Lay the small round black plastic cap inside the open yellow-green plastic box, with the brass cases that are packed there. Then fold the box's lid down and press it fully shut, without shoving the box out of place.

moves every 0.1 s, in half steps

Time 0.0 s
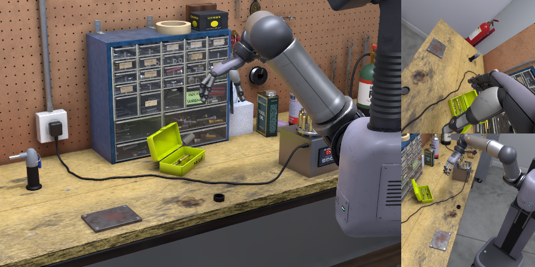C519 R516615665500600500400500494081t513490603i518589604m503590605r489590602e537562597

R501498498t500501500i500499500m500499500r500499500
R500508490500496500500t500509501i500491501m500491500r500491500
R501524478500488500500t500507502i500494502m500498500r500494500
R498548462500476500500t500522503i500488502m500492500r500492500
R497566449500466500500t500505500i500496500
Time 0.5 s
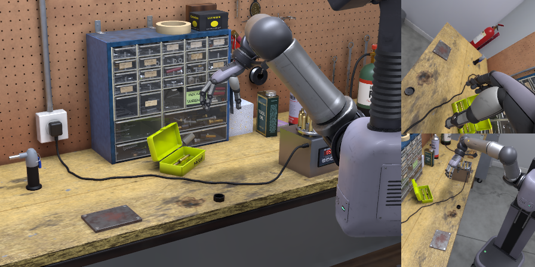C519 R516621661500600500401500485064t513504606i518578607m503583605r490581602e537562596

R495580441500460500500t500500499i500499499m500495500r500496500
R496586436500458500500t500494498i500501499m500497500r500498500
R496590433500458500500t500507500i500496500m500496500
R496594433500460500500t501527498i499485500m500490499
R497600439500464500500t500506500i500498500m500498500
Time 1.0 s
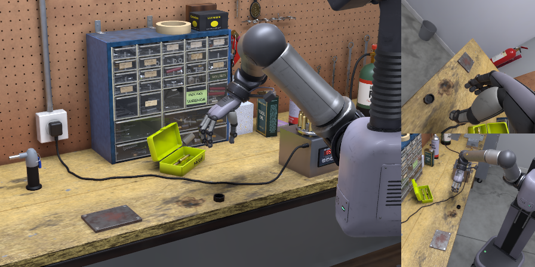C519 R514640648500600500411500455043t513516605i517570606m503573605r490579602e534565594

R498604447500470500500t500491499i500505499m500502500
R500592461500480500500
R500572476500490500500
R502544487500496500500m500501500
R500520493
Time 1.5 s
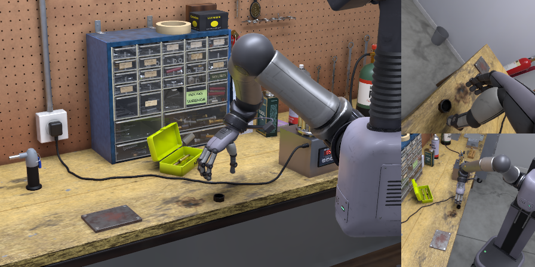C519 R514657641500600500417500445063t513502604i517578605m503577605r490579602e528571597

hold
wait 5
R501496498
hold
hold
hold
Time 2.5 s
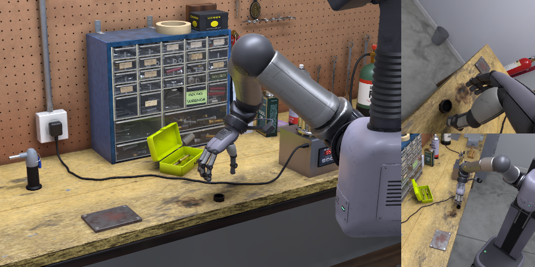C519 R514657641500600500417500445063t513502604i517578605m503577605r490579602e528571597

R502520497t500506500i500494500m500495500r500495500
R501540498
R501562498t500506500i500494500m500495500r500495500
R500568500t500505500i500494500m500495500r500495500
R501560498t500505500i500495500m500495500r500495500
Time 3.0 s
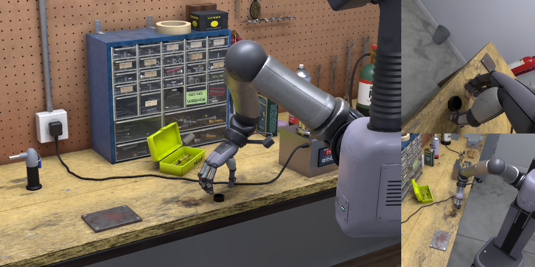C519 R514668641500600500417500445048t513509604i517569605m503570605r490572602e525576601

R500544497t500505500i500495500m500495500r500495500
R500522497t500504500i500495500m500495500r500495500
R502508497t500504500i500495500m500495500r500495500
Rt500504500i500495500m500495500r500495500
Rt500504500i500496500m500495500r500495500
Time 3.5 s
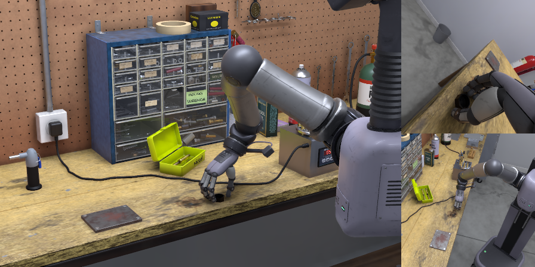C519 R514672641500600500417500445035t513515604i517562605m503563605r490564602e523579603

Rt500504500i500496500m500495500r500495500
Rt500504500i500496500m500495500r500495500
Rt500504500i500496500m500495500r500495500
Rt500504500i500496500m500495500r500495500
Rt500504500i500496500m500495500r500495500
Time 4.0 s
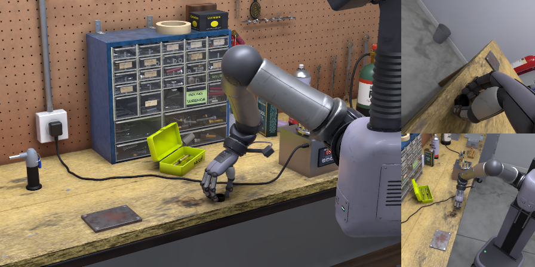C519 R514672641500600500417500445024t513520605i517556605m503556606r490556602e523579603

Rt500499500i500496500m500500499r500495500
Ri500496500m500500499r500495500
R500496500i500495500r500495500
R498476503t500504500i500499500r500497500
R495452511502498501500t500509499i500499499m500498500
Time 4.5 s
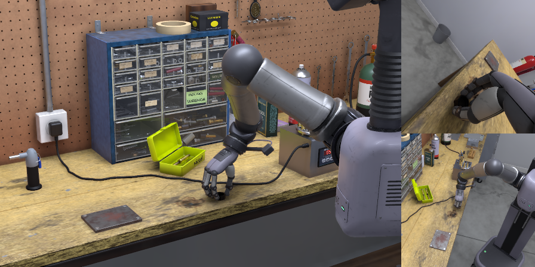C519 R514670642500600500417500445023t513519605i517553606m503556605r490550602e524578603

R486428527502494504500t500510498i500499499
R478420545502492504500i500497499
R465434571504488505500i500495499m500497499
R456458594504486505500t500508498i500494498m500496498
R450480606505484506500t500509498i500493498
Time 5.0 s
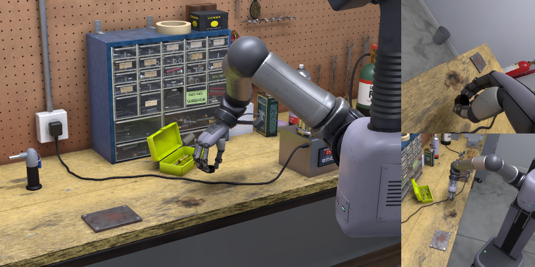C519 R507657656497600502421499438020t513521604i518553605m503556605r490550602e526575607

R446494611504484508500t501511498m500496499
R445500613506482509500t501512497i499493498m500496499
R445502613506482509500t501513497m500495499
R446502611506484509500t501514496i499491497m501493498r500499500
R449502604506486509500
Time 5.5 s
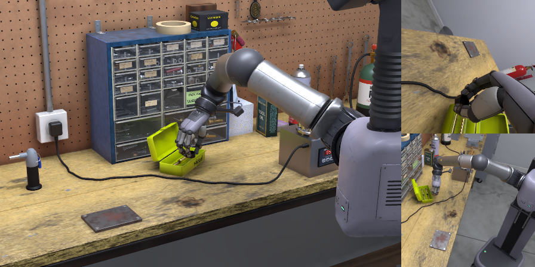C519 R495657681491599504430497428020t513522604i517553605m503556605r490549602e527586629

R458502583505488506500
R470500560505490506500
R484498533
hold
hold
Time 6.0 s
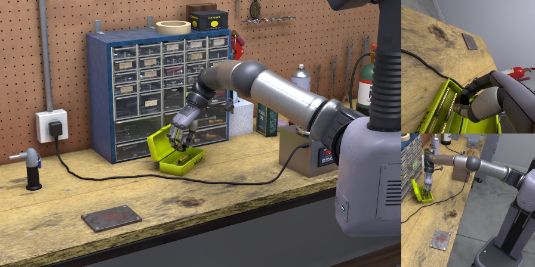C519 R489657692488599506435497424020t514522604i517553605m504556605r490549602e532596641

hold
hold
R496516499
R492534501500502500500
R492546501t499513497
R492546501
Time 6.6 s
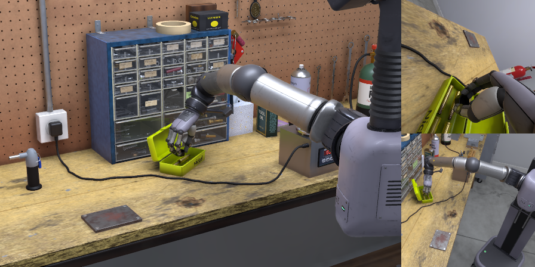C519 R488662692488599506434497425020t513522604i517553605m504556605r490549602e531599642

R496538499
R498530499
Rt501515496i500492498m500494498
hold
R502500497
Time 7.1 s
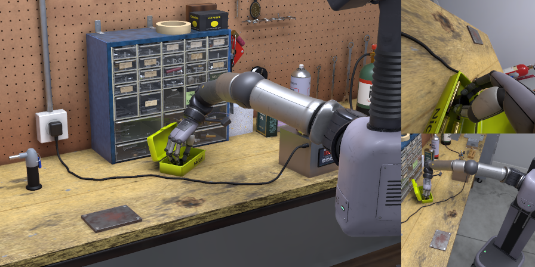C519 R487668692488599506434496425020t513521604i518552605m503555605r490549602e531603644

hold
hold
hold
hold
hold
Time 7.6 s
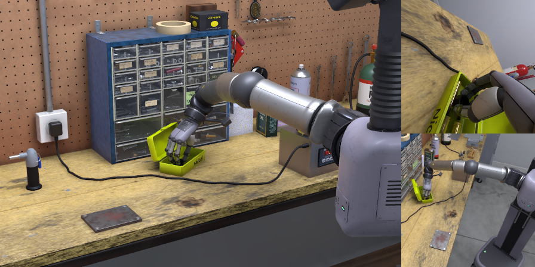C519 R488669692488599506434497425020t513521604i518552605m503555605r490549602e531603643

Rt501511497i500495498m500495498
R501498498t500504499i500498499m500498499
Rt500499500i500501500m500501500r500501500
Rt500498500i500502500m500502500r500503500
Rt500497500i500503500m500503500r500504500
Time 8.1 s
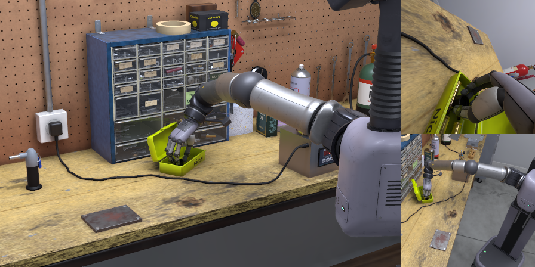C519 R488669692488599506434497425023t512519605i518553605m503557605r490550602e531603643

Rt500496500i500504500m500504500r500505500
R500498497t500495500i500509500m500506500r500510500
Rt500497500r500510500
Rr500509500
hold
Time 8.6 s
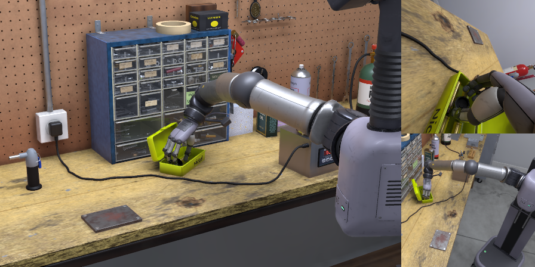C519 R487669692488599506434496425035t512515604i518563605m503563605r490562602e531603643

R501494498i500501500
R504472498500502500500
R505446496497506500500
R507420497493518503500
R507406500489530505500
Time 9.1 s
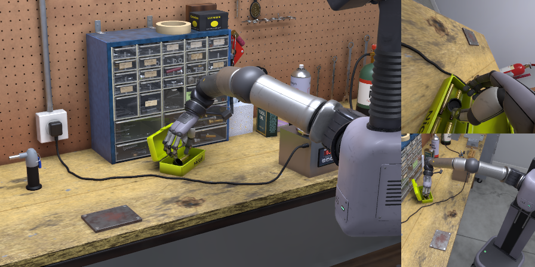C519 R488661692487599505431495428036t512515604i518563605m503564605r490564602e531598642

R508398503487538505500
R504400505487542505500
R486416512485544507500
R464436523484544506500
R434464539484542506500
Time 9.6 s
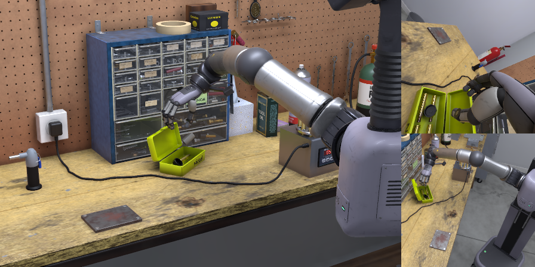C519 R486642694484599499413485454036t512515604i518563605m503564605r490564602e534588639

R414490549487540505500
R422512545489534505500
R444524531492526504500
R472528515
R493526503
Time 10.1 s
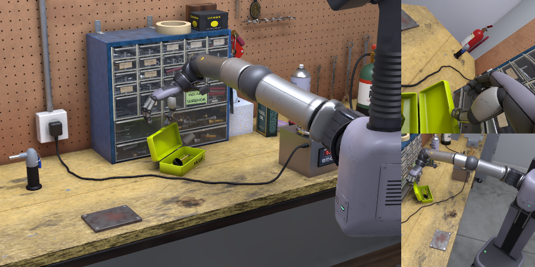C519 R472643703481598495405480476036t512515604i518563605m503564605r490564602e537601648

R505522496
R509520494
R508518496t503498501
R505510496t502498500
R506498495
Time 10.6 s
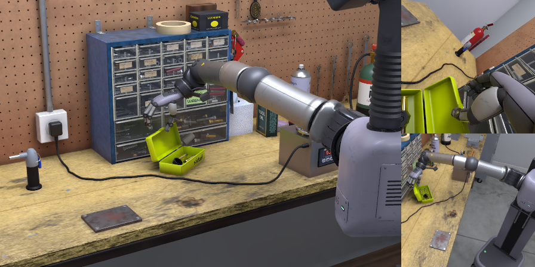C519 R472647703480598495405480477036t513515605i518563605m503564605r490564602e535601647

R510494492t499500500
R509490491t499500500
R509488494
R506488495
hold
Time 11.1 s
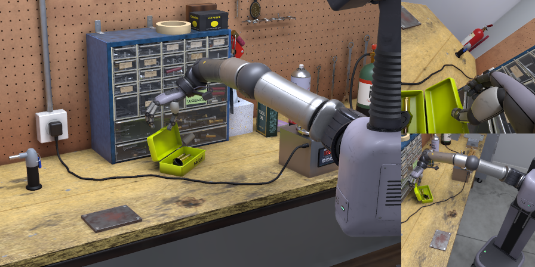C519 R474646702480598495405479477036t513515604i518563605m503564605r490564602e535598646

R502496497
hold
hold
R501488498
R500480497
R490474503
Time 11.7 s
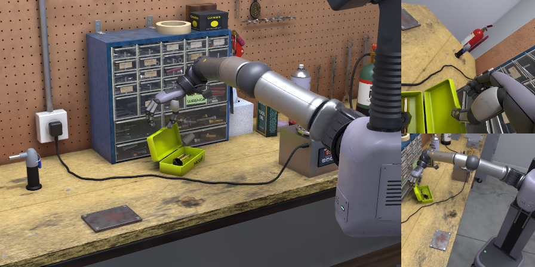C519 R474644702480598495405480477036t513515604i518563605m503564605r490564602e535597646

R481476506
R479486509
R480496508
R490506503
R501514496
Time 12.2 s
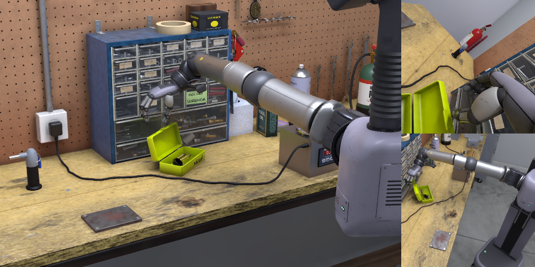C519 R470642704481598495405480477036t513515604i518563605m503564605r490564602e539605652

R507520493
R509522491
R510522492
R511522495
R508520496t504497501
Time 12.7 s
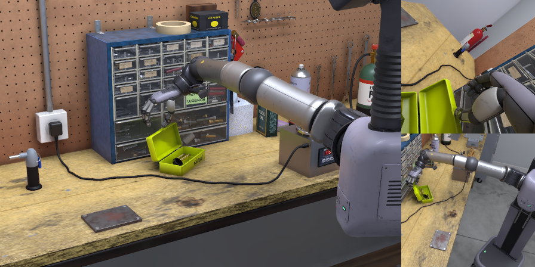C519 R471645703480598496405479477031t508520603i518563605m503564605r490564602e536602649

R505518496t506494502
R505516496t508491502
R505514496t509489503
R508508496t510488503
R508504496t511487503
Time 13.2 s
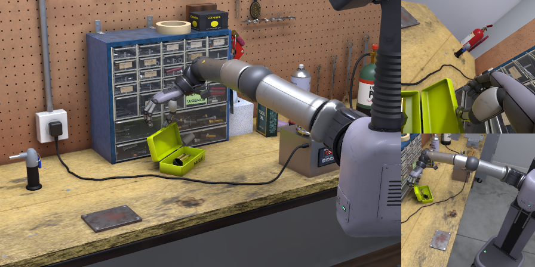C519 R473645702480598496405480476029t508522603i518563605m503564605r490564602e536600647

Rt512486502
Rt511486501
R501510498
hold
Rt502496501
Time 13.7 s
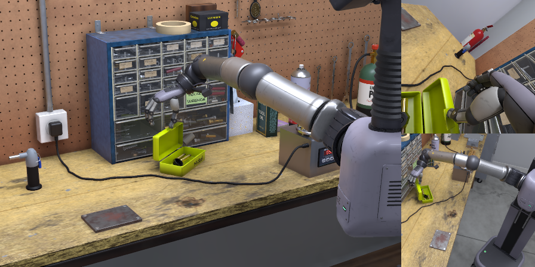C519 R474644702481598496405480476042t518509605i518563605m503564605r490564602e535599646

Rt500498501
R499514502t499500501
Rt498501500
Rt497501500
Rt497502500
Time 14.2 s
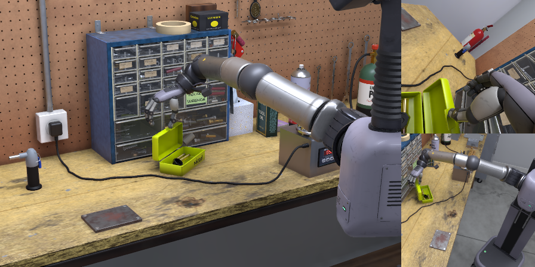C519 R474644702481598496405480477039t516511605i518563605m503564605r490564602e535599646

Rt497501500
Rt497501500
hold
Rt499498500
hold
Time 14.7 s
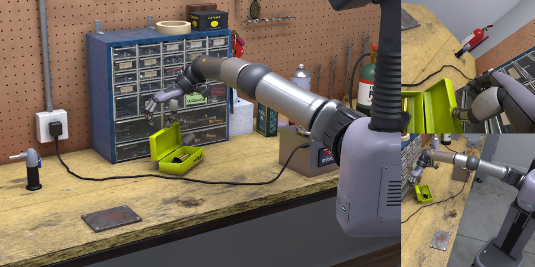C519 R473644702481598495405480477033t512518604i518563605m503564605r490564602e535599646

Rt501495500
hold
R508508496499504502500t501493501
R521506491499512502500t502493501
R534508487499520502500t502493501
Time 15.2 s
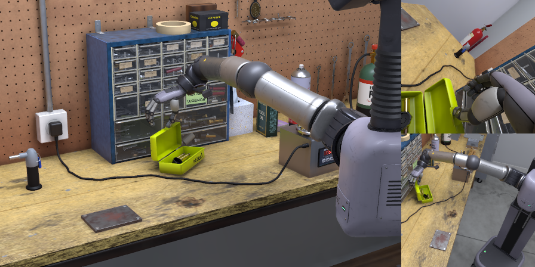C519 R474644702480598496404479479034t512517604i518563605m503564605r490564602e534596644

R539510486500528500500t502493501
R538514488500534500500t501494501e489442450
R538516488500540500500
R539520490500540500500t499496501
R539520490501540498500t498498500
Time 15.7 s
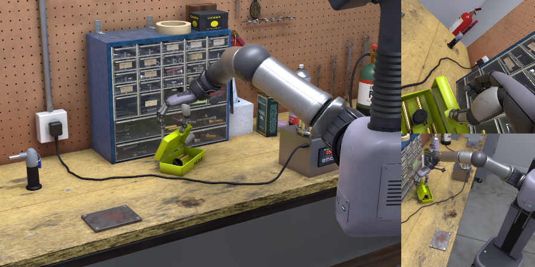C519 R483646699479598501402479504040t515510605i518563605m503564605r490564602e531584633

R540516489500534497500t498501500
R545510485499526492500t498502500
R544506482496522488500t499504500
R540506482497524483500t500504500
R534512480495526479500
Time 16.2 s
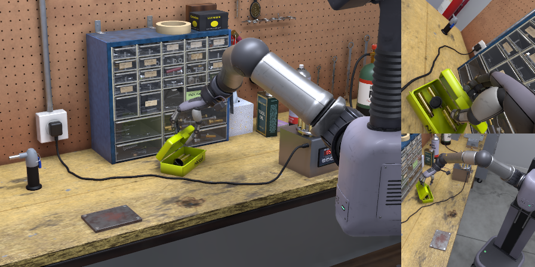C519 R492649696486599504404485525038t512513605i518564605m503564605r490564602e529579625

R531518477493530478500
R528526478492526480500
R528534481493522485500
R524536483497514490500
R521536488
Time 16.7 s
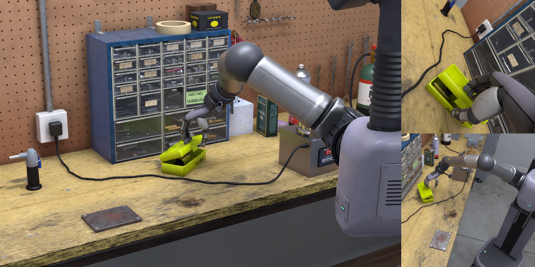C519 R498656692499600500410499543037t513514605i518564605m503564605r490564602e525580618

R514532490
R509528494
R504524498
R502524497
R501518498
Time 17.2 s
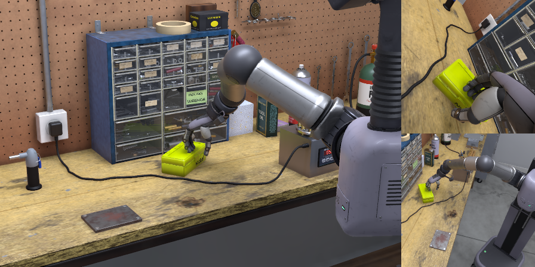C519 R500661691499600501410499544036t513514605i518563605m503563605r490564602e525582618

R501518498
hold
Rm501501501
Ri500501501
Rm501502501
R501502498m500502501
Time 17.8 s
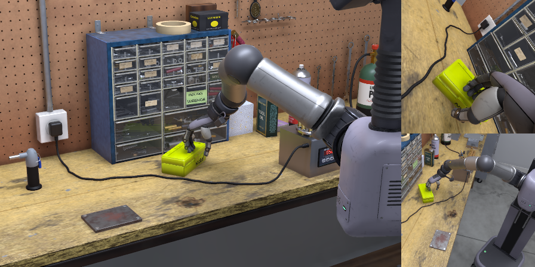C519 R500661691498600501410498544036t513515605i518563605m504563605r490564602e525582619

R501482498
R498450496i499501501m500502501
R496414492m500501500
R495392482i500499500m500499500
R494388474
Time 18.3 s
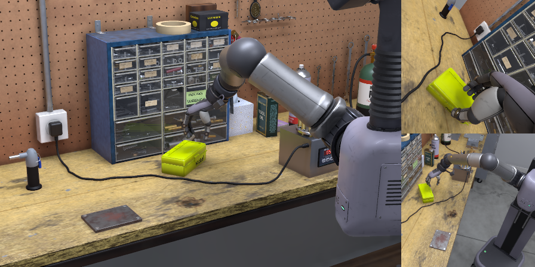C519 R499647690500600500410500544037t513515605i517564606m504564606r490564602e526577614

R493404475
R492426480
R494454488
hold
R500492497
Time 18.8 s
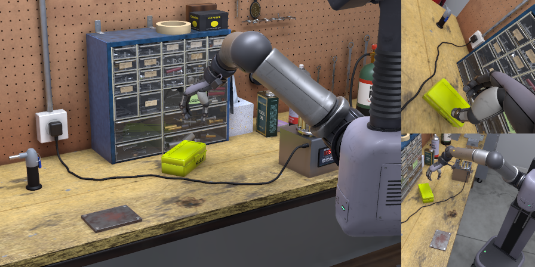C519 R498635687500600500410500544036t513515605i518564606m504564606r490564602e528572608

hold
hold
hold
hold
hold
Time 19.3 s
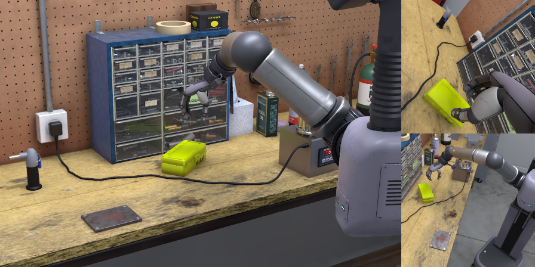C519 R498635687500600500410500544036t513515605i518564606m504564606r490564602e528572608

hold
hold
hold
hold
hold
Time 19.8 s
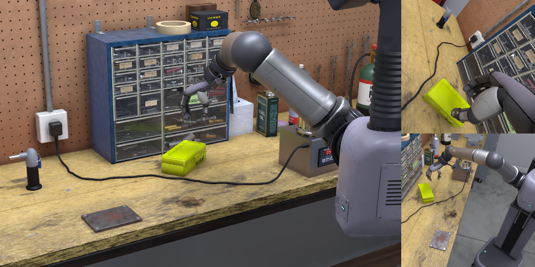C519 R498635687500600500410500544036t513515605i518564606m504564606r490564602e528572608

done
